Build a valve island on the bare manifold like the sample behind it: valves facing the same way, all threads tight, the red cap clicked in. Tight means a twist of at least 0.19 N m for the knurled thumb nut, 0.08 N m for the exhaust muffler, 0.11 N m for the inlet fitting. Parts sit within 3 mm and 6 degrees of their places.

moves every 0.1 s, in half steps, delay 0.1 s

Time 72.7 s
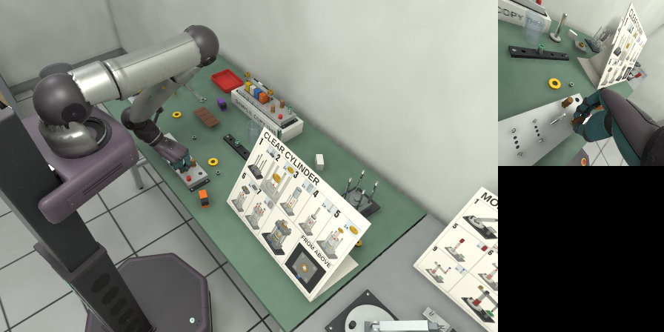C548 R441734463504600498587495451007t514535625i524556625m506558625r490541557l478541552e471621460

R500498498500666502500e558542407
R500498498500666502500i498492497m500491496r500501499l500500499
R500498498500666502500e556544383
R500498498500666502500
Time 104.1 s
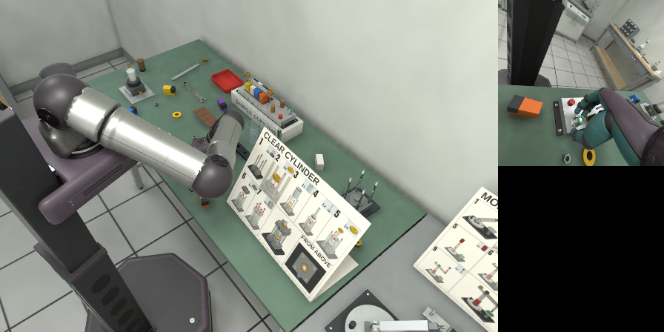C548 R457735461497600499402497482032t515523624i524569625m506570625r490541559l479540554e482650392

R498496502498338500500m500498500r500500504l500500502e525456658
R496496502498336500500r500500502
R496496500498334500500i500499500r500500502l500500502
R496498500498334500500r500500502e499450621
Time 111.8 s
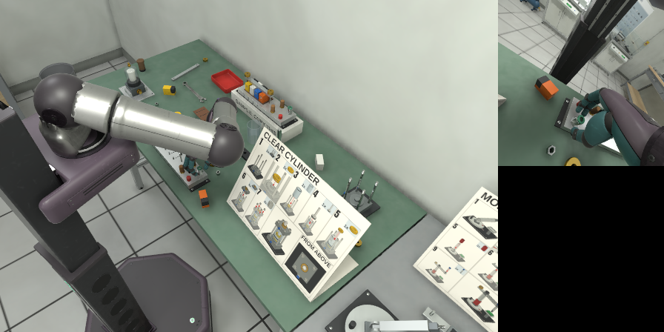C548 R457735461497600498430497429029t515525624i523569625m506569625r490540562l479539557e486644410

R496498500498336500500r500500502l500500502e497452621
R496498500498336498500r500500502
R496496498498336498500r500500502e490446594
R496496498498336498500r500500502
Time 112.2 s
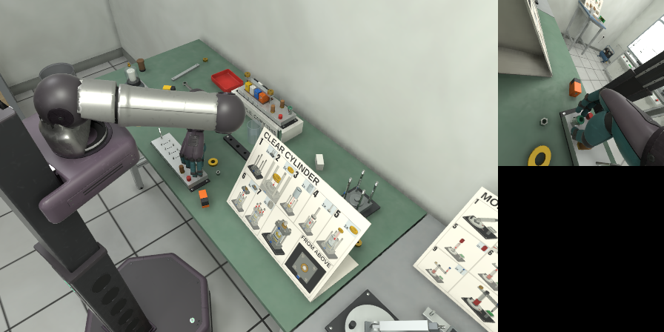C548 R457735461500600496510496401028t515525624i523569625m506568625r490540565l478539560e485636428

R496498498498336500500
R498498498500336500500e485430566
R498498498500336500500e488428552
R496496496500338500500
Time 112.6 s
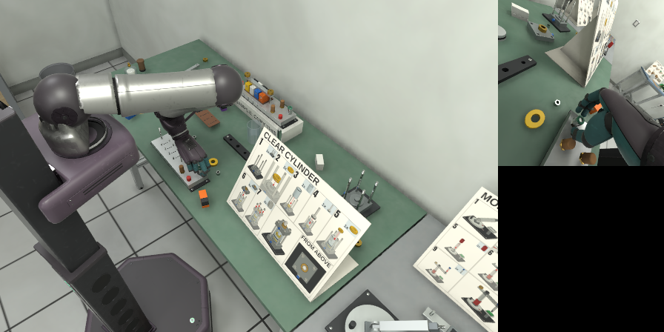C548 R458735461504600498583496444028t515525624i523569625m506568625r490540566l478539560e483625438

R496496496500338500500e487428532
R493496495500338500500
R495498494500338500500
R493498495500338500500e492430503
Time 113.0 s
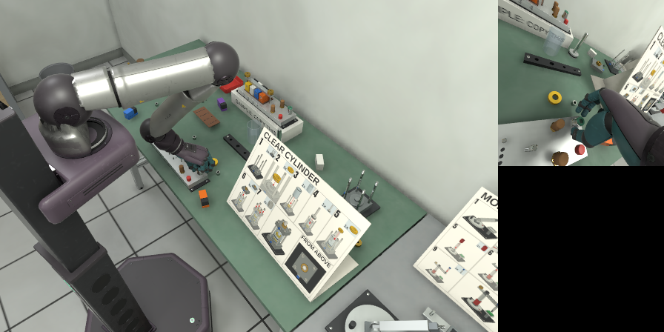C548 R458735462504600501596495528028t515525624i523569625m506568625r490540566l478539560e481614443

R495498494500342500500
R495498492498346502500
R499498490498352502500
R501500488498366500500
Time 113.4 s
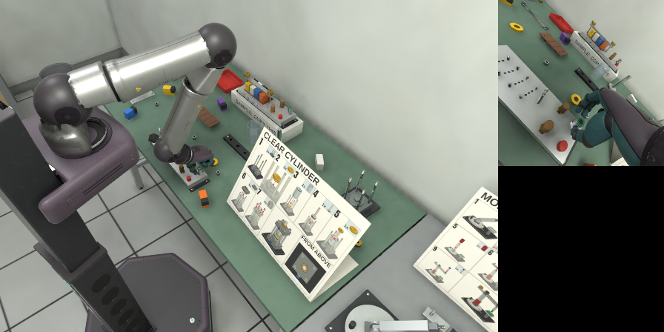C548 R457735462502600504552495585028t515525624i523569625m506568625r490540566l478539560e481606443

R503500488498388500500
R505502489498420500500
R503500494500454500500
R504500498500478500500
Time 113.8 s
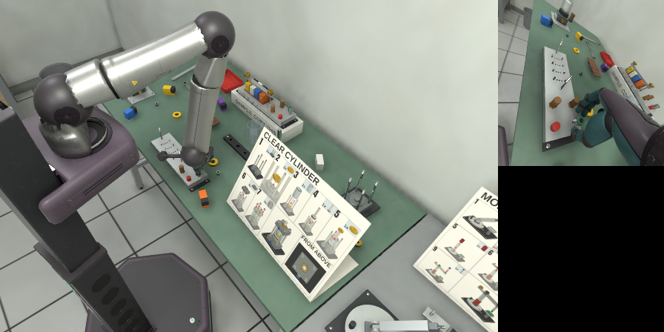C548 R457735461500600504487496599028t515525624i523569625m506568625r490540566l478539560e480598442

hold
hold
hold
Rt500501500m500499500
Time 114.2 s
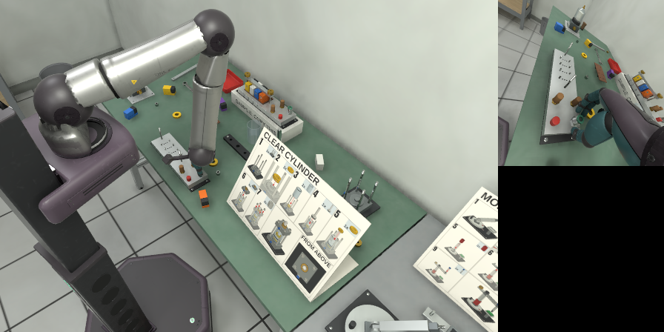C548 R457735461499600504481496598028t515525624i523569625m506568625r490540566l478539560e480598442

R498500498500502500500t500504500i500496500m500495500
R498500498500504500500t500504500
Rt500504500i500496500m500495500
R498498498500504500500t500504500i500496500m500495500
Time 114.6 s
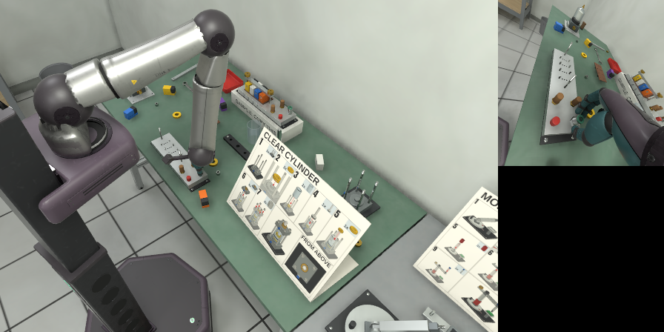C548 R457735461499600504482496598020t515529624i523565625m506563625r490540566l478539560e480598441

R500498498500504500500t500504500i500496500m500495500
R500498498500506500500t500504500i500496500m500495500
R500498498500522500500t499504500i500496500m500500499
R498500500500542500500t499500500i500499500m500498499
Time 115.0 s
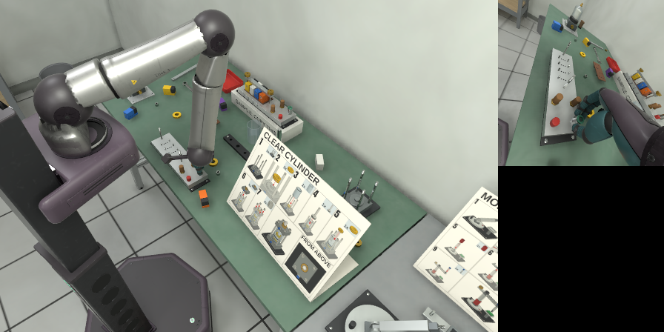C548 R457735461499600504486496599014t515532625i524561625m506561626r490540566l478539560e480598441

R498500500502576500500t500507498i500498499m500495498r500500499l501500499
R498500500502606500500t502513496i499495498m500492497r500500497l501500497
R498500500500628500500t503516495i499495498m500492497
R498500498498642498500t504518494r500500497l501500497
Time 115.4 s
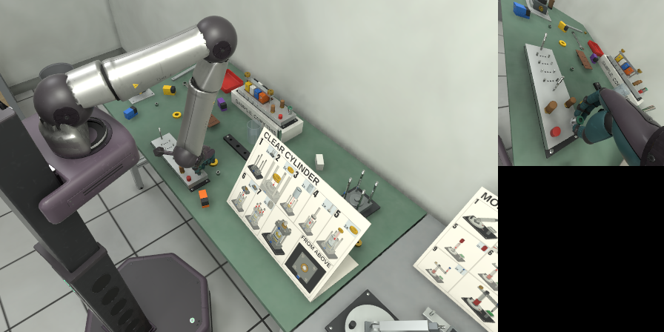C548 R457735461500600505524495597012t514532625i523559625m506558625r490540564l479539558e481601440

R498500498498650498500t504520493i499495499m499493497r500500497l501500497
R498500496498656498500r500500497
R498500498498658498500r500500497l500500498e506578499
R498500498498660498500i499496498r500500497l500500498
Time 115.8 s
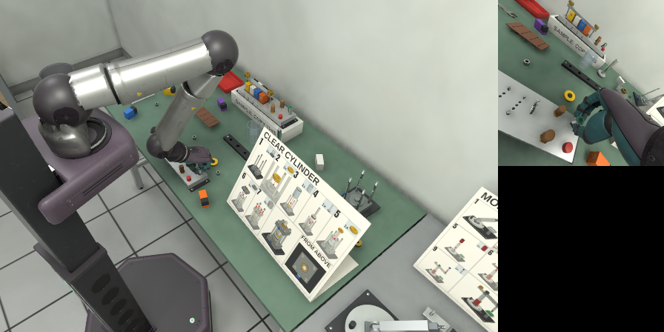C548 R457735461503600503591496541011t514532624i523558625m505558625r490540560l479539555e482613442

R498500498498662498500l500500498
R498500498498662500500e510582467
R498498500498664500500i499495498r499501498l500501499
R498498500498664500500e510580449
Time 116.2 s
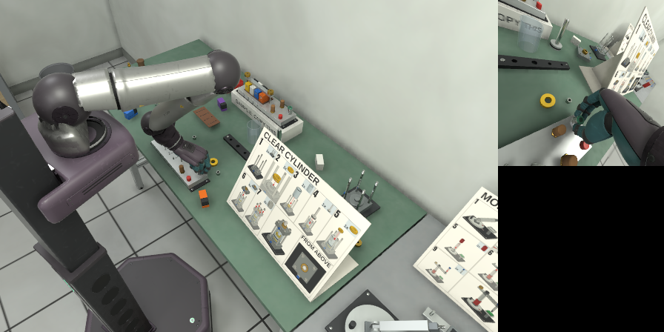C548 R457735461504600499595496469010t515533624i523559624m505558625r490540558l479539553e483622440

R500498500498664500500
R500498500500662500500r500502499l500501499e509572431
R500498500500662500500
R502500500500662500500
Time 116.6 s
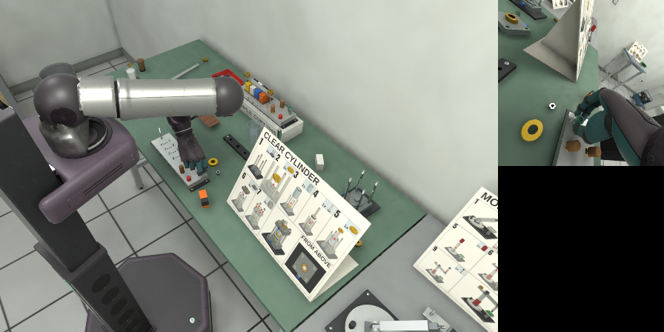C548 R457735461502600496528496404010t515533624i523559625m505558625r490542556l478541551e485636428

R502500498500662500500e503558397
R502498498500662500500
R502498498500662500500
R502498498500662500500e486550357
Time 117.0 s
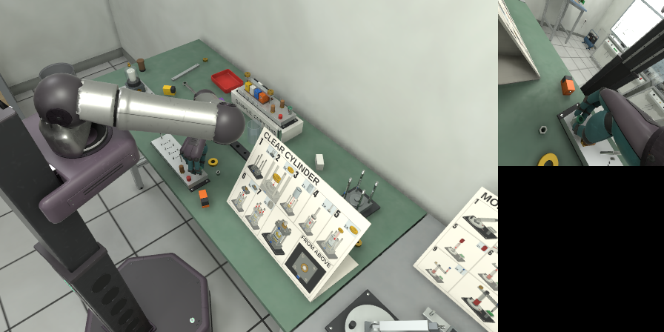C548 R457735461499600496454496411010t515533624i523559625m505558625r490542556l478541551e486643417

R502500496500662500500
R502500496500662500500
R502498496502650500500
R500498496502630502500e448530359
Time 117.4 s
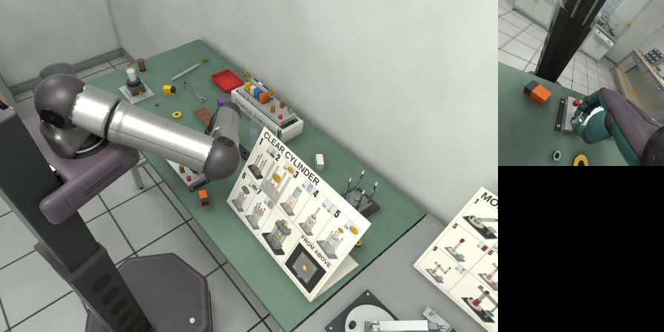C548 R457735461497600499401496486010t515533624i523559625m505558625r490542556l478541551e482651389

R500498498502594502500
R500498498500556500500
R500498498500528500500
hold
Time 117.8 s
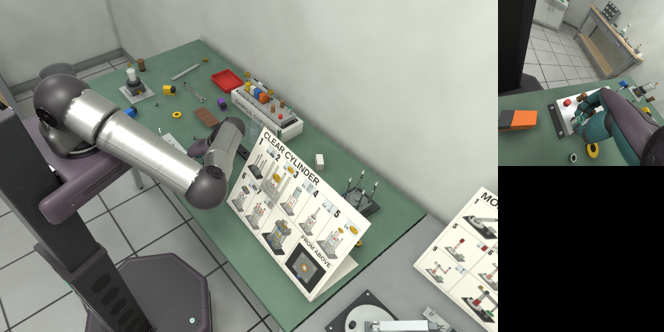C548 R457735461496600500404496526010t515533624i523560625m505558625r490542556l478541551e476653376

Rt503515495m501494497l500501500
Rt502512496i500495499m501495498r500501499
hold
R498498498500498498500t501506498i499498499m499497499
R498500498500496498500t499500500i499500500m499500500r500499500l500499500
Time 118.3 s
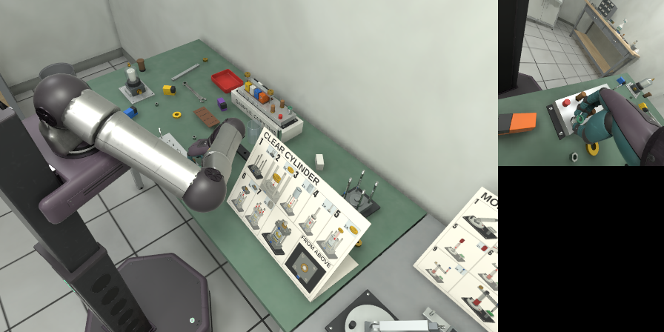C548 R457735461496600501404495528011t516533624i524560625m507559626r490543556l478542551e476653375

R498500498500482498500t500498500i499502500m499502500
R500500498500464500500t500496500i500504500m500504500
R500500500500432500500t500493500i500508500m500509500r500499502l501499502e530490573
R498500500500396500500i501506500m501509499r500499506l501499503
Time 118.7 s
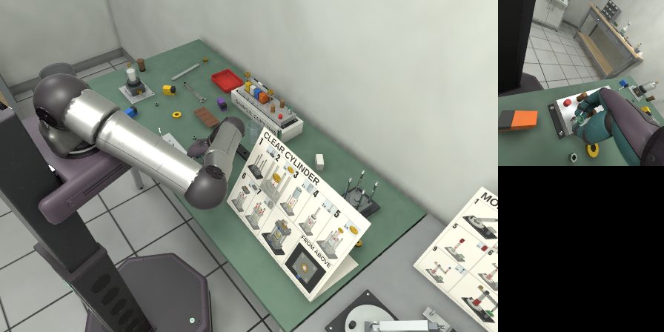C548 R457735461496600500402496517018t515530624i523563625m505563626r490542556l478541551e478652380

R498498502500368500500t500497500m501505499r500499505
R496498502500352500500m501501500l501499505e537468655
R498498502498346500500r500500502
R496498502498344500500r500500502l500499504
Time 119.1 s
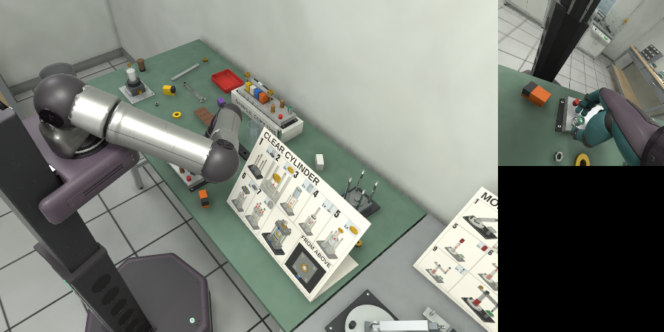C548 R458735461497600499408497461028t515525624i524568625m506569625r490541561l478540555e484649396

R496498500498342500500m500499500r500500502l500500502e509458636
R496498502498342500500r500500502l500500502
R496496500498342500500r500500502
R498496500498342498500r500500502e495446597
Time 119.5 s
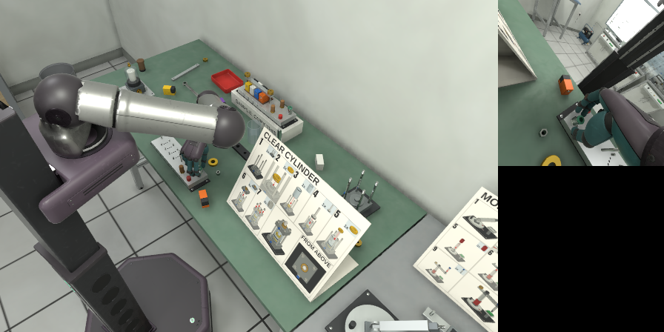C548 R457735461499600497467496406028t515525624i524568625m507568625r490541564l478539559e486643417

R498498498498344498500
R496498498500344500500
R496498498500344500500e489434568
R496498498500342500500
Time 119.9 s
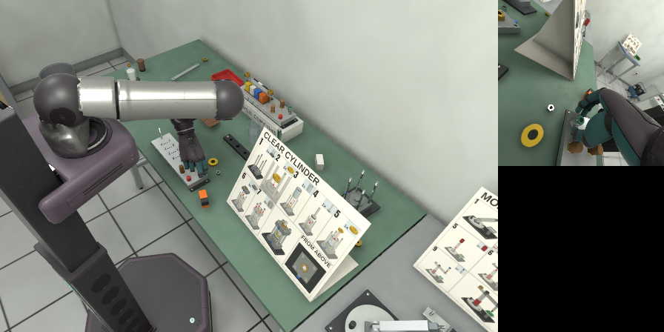C548 R457735461503600497557496418028t515525624i524568625m507568625r490541566l479539560e485631434

R496498496500342500500e487430550
R496496496500344500500
R496496496500344500500e489424531
R496496496500344500500
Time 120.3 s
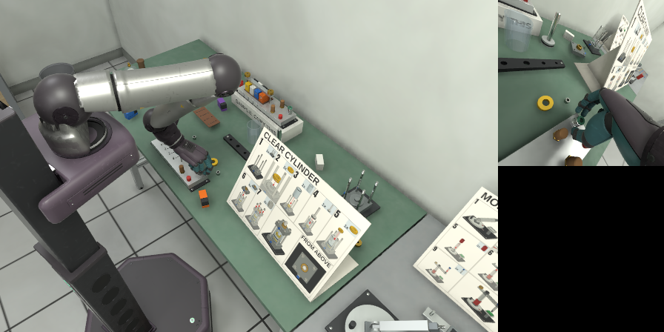C548 R458735461504600500598496479028t515525624i524568625m507568625r490541566l479539560e483623440

R495498494500344500500e493428509
R495498494500344500500
R495498494500344500500
R497498492500346500500
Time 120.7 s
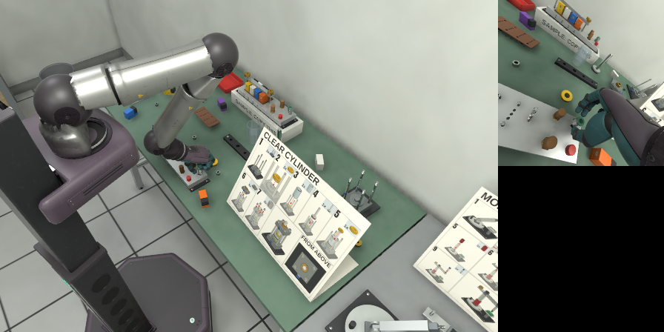C548 R457735462503600503575495566028t515525624i524568625m507568625r490541566l479539560e481608443

R499498490500358500500
R501500488498380500500
R503500490498414500500
R503500492498450500500
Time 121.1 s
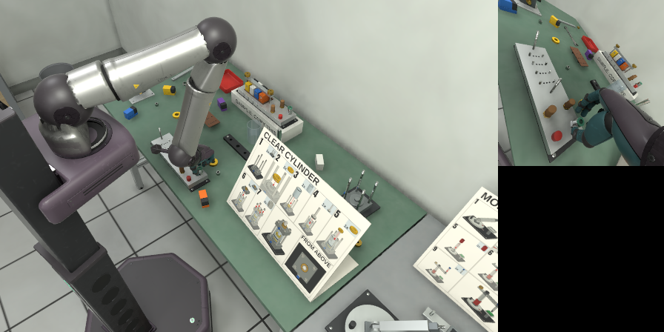C548 R457735461501600504511496599028t515525624i524568625m507568625r490541566l479539560e481601441

hold
hold
R500500500
hold
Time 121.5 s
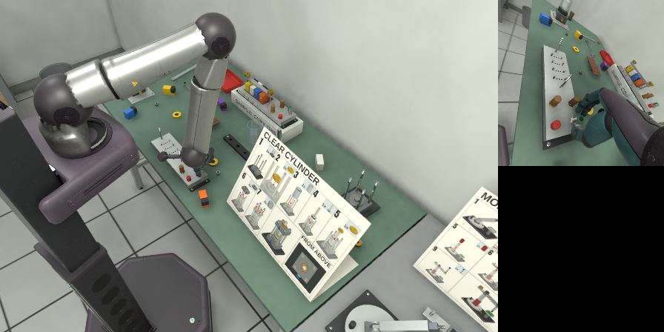C548 R457735461500600504496496600028t515525624i524568625m507568625r490541566l479539560e481600440

hold
hold
Rt500504500i500496500m500495500
R500498500500504500500
Rt500504500i500496500m500495500
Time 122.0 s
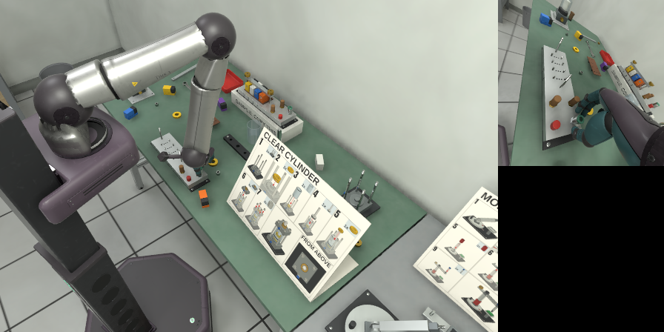C548 R457735461500600504496496600023t515527624i524566625m507566625r490541566l479539560e481600440

Rt500504500i500496500m500495500
Ri500496500m500495500
R498498498500506500500t500503500i500496500m500495500
R498498498500522500500t500499500i500496500m500500499
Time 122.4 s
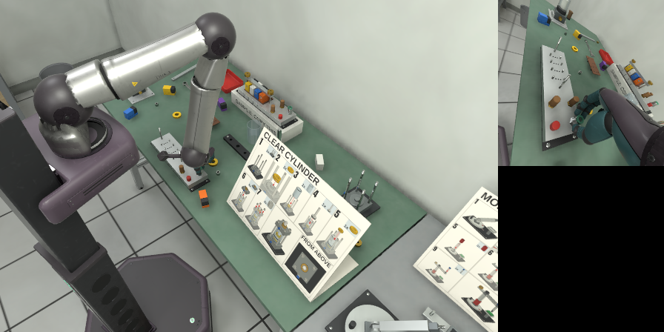C548 R457735461500600504498496600014t515531624i524561625m507560626r490541566l479539560e481600440

R498500498500544500500i500496500m500500499
R498500500502578500500t500505499i499499500m499496499
R498500500502608500500t501515496i498495498m499491497r500500498l500500498
R498500498500632500500t502518494i498494497m499491496r500500497l501500497
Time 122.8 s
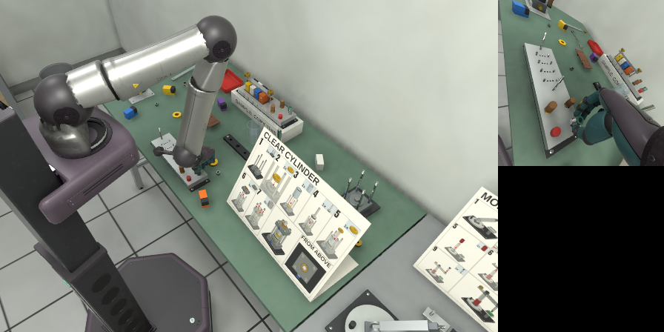C548 R457735461500600505531496595012t514531624i523558625m506558625r490541565l478539559e481603440

R498500498498644498500t504521493i499493497m500492496e505564511
R498500496498650498500t505523492m500491496r500500497l501501497
R498500496498654498500t505526491i499493498m500490496r500500497
R496500496498654498500t505528489i498492497m499489495l500500498e509578491
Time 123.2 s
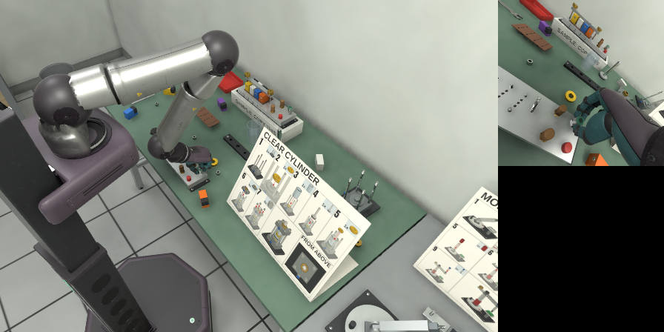C548 R457735461503600503589496546010t513532624i523557624m507557625r490541561l479540555e482613441

R496500498498654498500r500500497l500500498
R498500498498654500500i499491496m499488494l500500498
R498500500498654500500r500501497l500501498e510578463
R498500500498656500500
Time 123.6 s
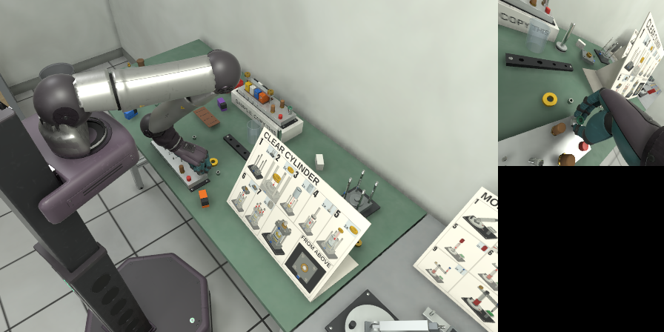C548 R457735461504600499594496467010t513533624i524557624m506558625r491541558l479540553e484625438

R498500500500656500500
R498500500500656500500t506526490r499501499l500501499e507572439
R500500500500656500500
R500500500500656500500
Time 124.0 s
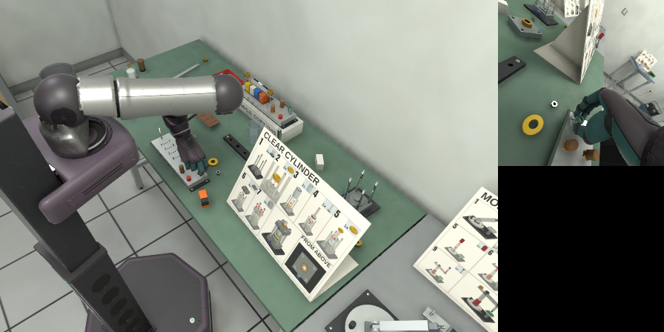C548 R457735461503600496549495413010t514533624i524558624m507558625r490542557l478541552e485633432

R502500500500654500500e504558409
R502500500500654500500
R502500498500654500500
R502500498500654500500e492548374
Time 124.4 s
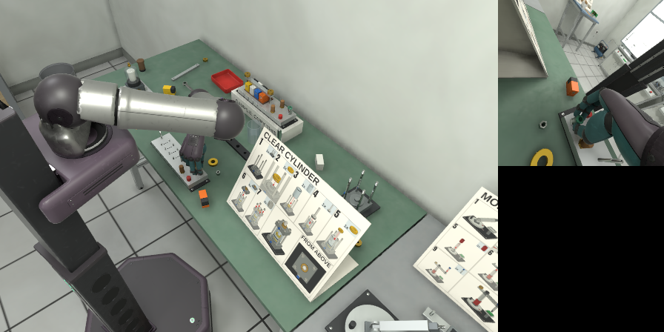C548 R457735461499600496469496405010t515533624i524558624m507558625r490542556l478541552e485642420

R504500498500654500500
R502498498500642500500
R502498498500626500500e483514379
R502498498502610500500m499486493r500501499l500500499
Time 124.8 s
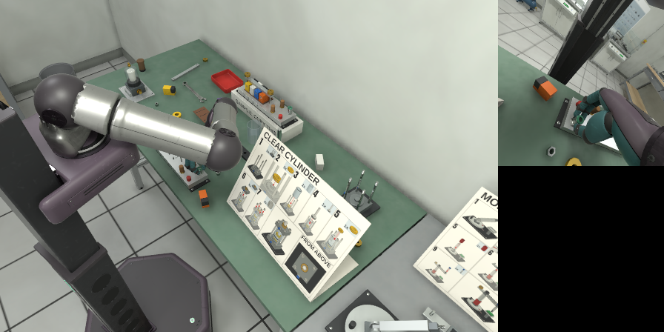C548 R457735461496600498408496462009t512534624i525557624m507559625r490542556l478541552e483650396

R500498498502598500500
R500498498502582500500t511525490m498485492
R500498498500568500500
R500498500500546500500
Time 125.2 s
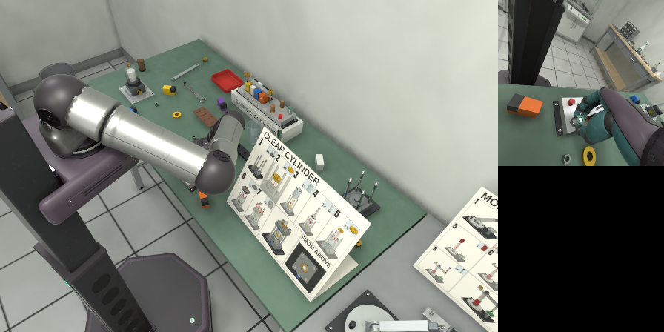C548 R457735461496600500400496508007t509535623i525557624m505559625r490543556l478541551e480651382

Rt514524491
hold
Rt515523491i496491497
hold
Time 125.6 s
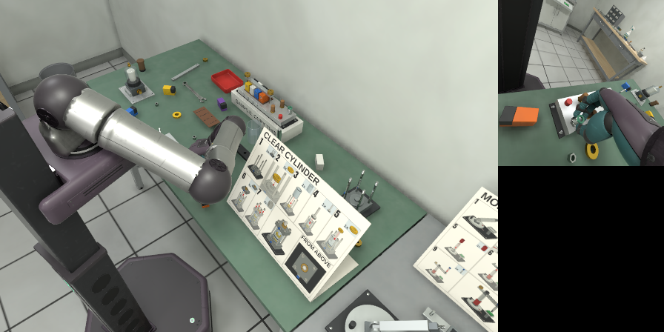C548 R458735461496600500402496519007t509536623i525557624m505559625r490543556l478541551e479651379

Rt516523490i496490496
hold
hold
Rt509513496i498494498m501492496
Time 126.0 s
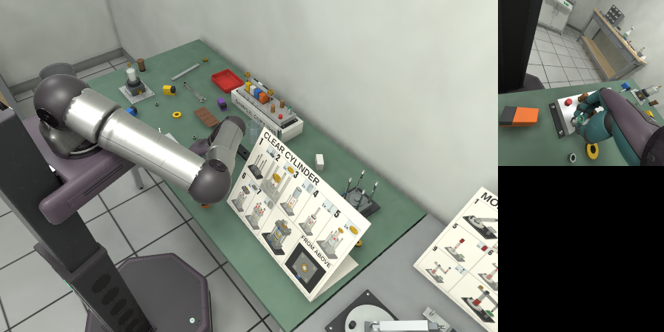C548 R457735461496600500402496519008t510535623i524558625m505559625r490543556l478541551e479651379

R498496500t501501500i500499500m500499500
R498494500t500498500i500502500m500502500
R500492500t500497500i500504500m499504500
R500486498t501492500i500509500m500509500r500499502l500499501
R498474498t503484500i500517500m500515500r500498504l500499503
R498450502500494500500t504487501i499513500m501512500l501498506
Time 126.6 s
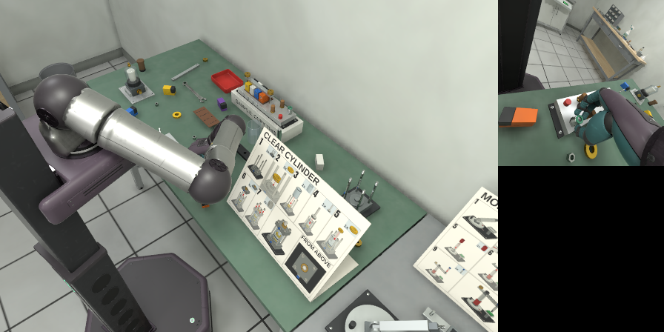C548 R458734461496600500402496519023t510528624i524566625m504566625r490542557l478541551e479650378

R497426508502486500500m501507500r500499506
R497420525502464498500t502498500i500501500m501502500l501500502
R496430541502440498500m501501500r500500504l500500502
R496454559502414498500t501500500
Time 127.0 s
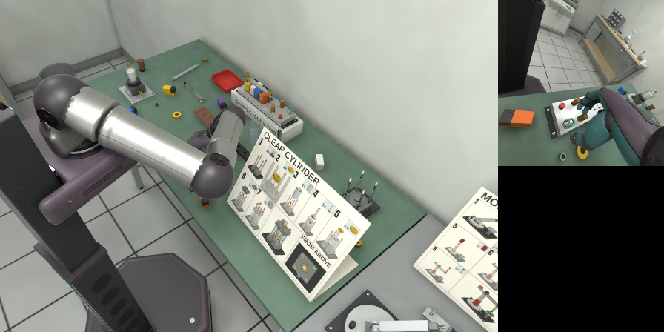C548 R458724463496600501400496509043t514518624i524576625m506575625r490541563l478539556e483643383

R496476573504396498500r500500502l501499502e533478669
R495488583504384498500l501500502e519484689
R493494585504378498500
R493496585504376498500r500500501
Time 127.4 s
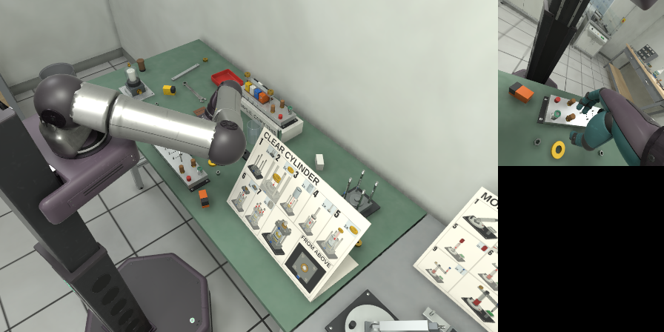C548 R458720472497600501407498464043t515518624i524576625m506576625r490541565l479539559e487641402

R493498585504374498500
R495498585502374498500
R495498587502374498500
R495498587502376496500e448446649
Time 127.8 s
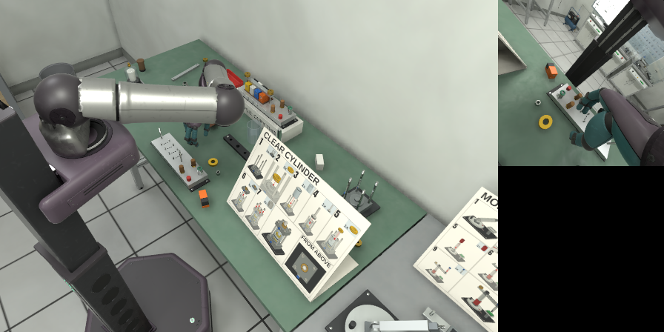C548 R457720487497600501457500410043t515518624i524576625m506576625r490541566l479539560e483635437

R495498585502376496500
R495496585504374496500
R495496585502374498500
R497496585502374498500
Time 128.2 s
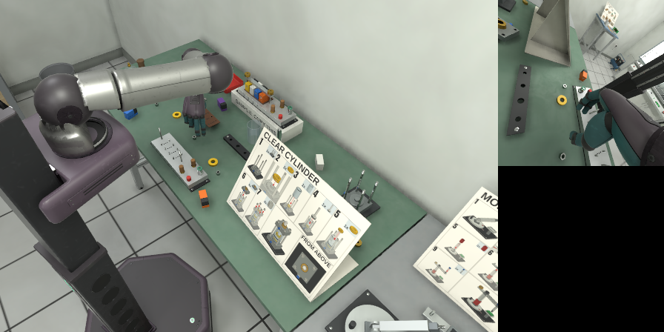C548 R456720501498600501522501403043t515518624i524576625m506576625r490541566l479539560e475627455

R497498585502374498500
R497498583502374498500e467466546
R497498583502374496500
R495498583502374496500
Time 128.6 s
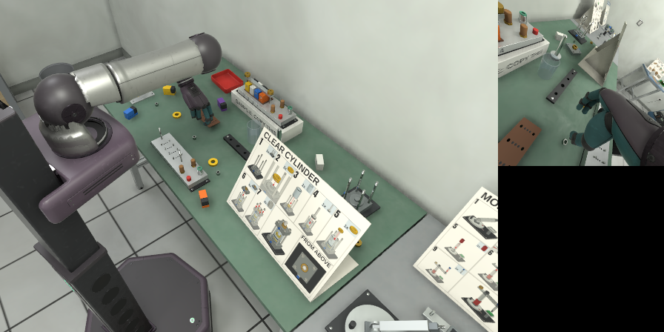C548 R456720514499600501578501438043t515518624i524576625m506576625r490541566l479539560e469621463

R495498585502374498500
R497506583502374498500
R497516581502376498500e504478496
R496538577502382498500e505496493
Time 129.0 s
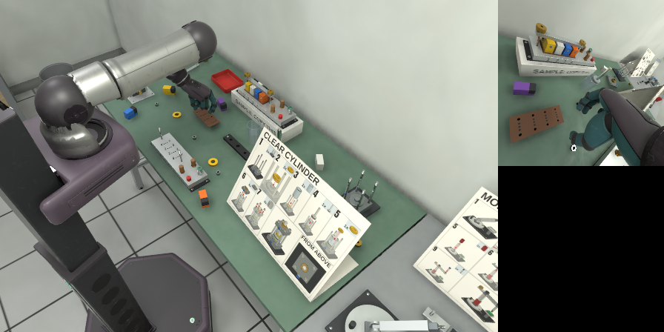C548 R456720526500600500600500491043t515518624i524576625m506576625r490541566l479539560e467617465

R497560569502394498500e506520495
R497578551502416498500
R498580534502440500500
R498566518502464500500
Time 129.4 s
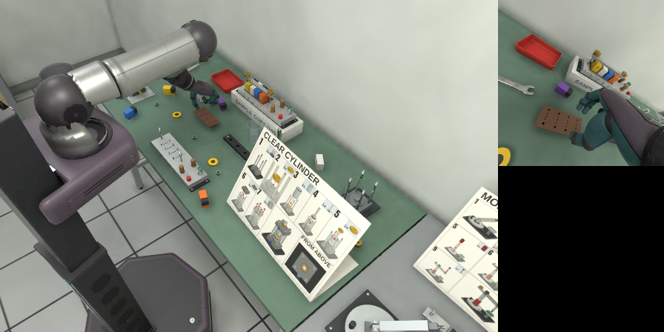C548 R455729538501600500585499552043t515518624i524576625m506576625r490541566l479539560e467619465

R499546508
hold
R502510498
hold
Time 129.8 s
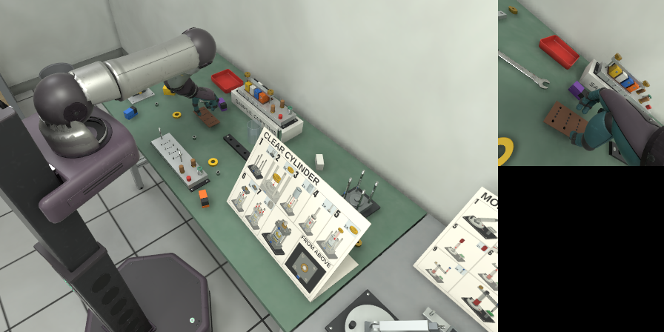C548 R455736540501600501579499561043t515518624i524576625m506576625r490541566l479539560e466623466

hold
hold
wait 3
R500504496
R502510496
